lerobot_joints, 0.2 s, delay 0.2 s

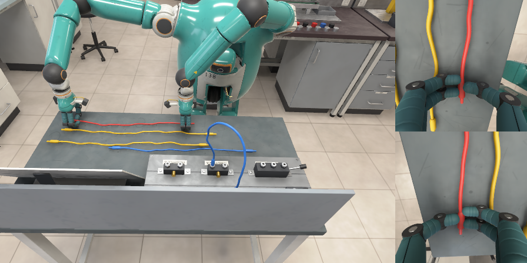R joints 8 106 -33 93 108 -56 -4, 298 -599 0, -1 1 -100, 100 -2 -1, 4, tips 0 -11 128, 12 10 130, -12 10 130. L joints 135 -3 -120 91 133 -38 90, 293 -144 2, 0 2 -100, -100 -2 0, 3, tips 0 12 128, 12 -8 130, -12 -9 130. Torso joints 478. Base. Camera 1023 -128 704, -70 3 -71, 0 100 5
{"right_j1.pos": 8.4, "right_j2.pos": 106.3, "right_j3.pos": -33.4, "right_j4.pos": 93.4, "right_j5.pos": 108.1, "right_j6.pos": -56.3, "right_j7.pos": -3.6, "right_grip.pos": 3, "right_thumb_x.pos": 0.0, "right_thumb_y.pos": -10.8, "right_thumb_z.pos": 127.7, "right_index_x.pos": 11.5, "right_index_y.pos": 9.7, "right_index_z.pos": 129.7, "right_middle_x.pos": -11.5, "right_middle_y.pos": 9.9, "right_middle_z.pos": 129.7, "left_j1.pos": 134.6, "left_j2.pos": -3.0, "left_j3.pos": -120.5, "left_j4.pos": 90.7, "left_j5.pos": 132.5, "left_j6.pos": -37.9, "left_j7.pos": 90.4, "left_grip.pos": 2, "left_thumb_x.pos": 0.0, "left_thumb_y.pos": 11.5, "left_thumb_z.pos": 127.9, "left_index_x.pos": 11.5, "left_index_y.pos": -7.9, "left_index_z.pos": 130.1, "left_middle_x.pos": -11.5, "left_middle_y.pos": -9.3, "left_middle_z.pos": 130.0, "t1.pos": 477.8, "forward.pos": 0.0, "left.pos": 0.0, "turn_left.pos": 0.0}

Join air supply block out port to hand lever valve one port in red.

{"right_j1.pos": 13.1, "right_j2.pos": 101.9, "right_j3.pos": -29.9, "right_j4.pos": 84.7, "right_j5.pos": 119.5, "right_j6.pos": -67.8, "right_j7.pos": -12.3, "right_grip.pos": 0, "right_thumb_x.pos": 0.0, "right_thumb_y.pos": 5.0, "right_thumb_z.pos": 117.1, "right_index_x.pos": 11.5, "right_index_y.pos": -4.8, "right_index_z.pos": 120.9, "right_middle_x.pos": -11.5, "right_middle_y.pos": -4.7, "right_middle_z.pos": 121.1, "left_j1.pos": 134.5, "left_j2.pos": 7.6, "left_j3.pos": -121.8, "left_j4.pos": 97.8, "left_j5.pos": 130.2, "left_j6.pos": -31.8, "left_j7.pos": 89.3, "left_grip.pos": 0, "left_thumb_x.pos": 0.0, "left_thumb_y.pos": -0.5, "left_thumb_z.pos": 120.9, "left_index_x.pos": 11.5, "left_index_y.pos": 4.1, "left_index_z.pos": 124.0, "left_middle_x.pos": -11.5, "left_middle_y.pos": 2.7, "left_middle_z.pos": 124.0, "t1.pos": 478.1, "forward.pos": 0.0, "left.pos": -0.1, "turn_left.pos": 0.0}
